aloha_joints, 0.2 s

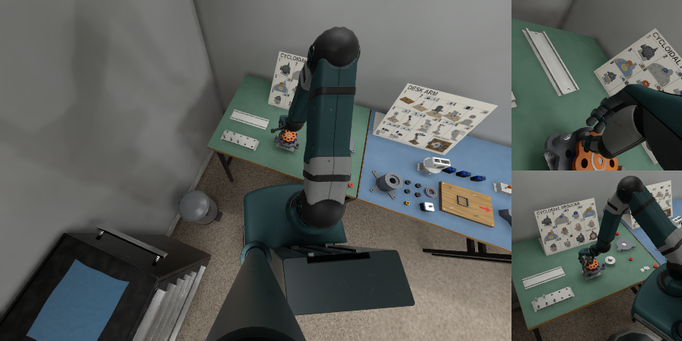R joints 3 49 122 -26 -1, 538 -13 120, -4 -1 -100, 100 -4 -3, 14, tips 15 32 124, 24 62 125, 6 61 125. Torso joints 801. Base. Camera -3 169 926, 36 -2 -93, -7 -100 0
[0.059, 0.859, 2.133, -0.462, -0.018, 0.15, 0.015, 0.032, 0.124, 0.024, 0.062, 0.125, 0.006, 0.061, 0.125, 0.801, 0.000, 0.000, 0.000]

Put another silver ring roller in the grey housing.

[0.007, 0.792, 2.168, -0.442, -0.012, 0.15, 0.015, 0.032, 0.124, 0.024, 0.061, 0.125, 0.006, 0.061, 0.125, 0.801, 0.000, 0.000, 0.000]
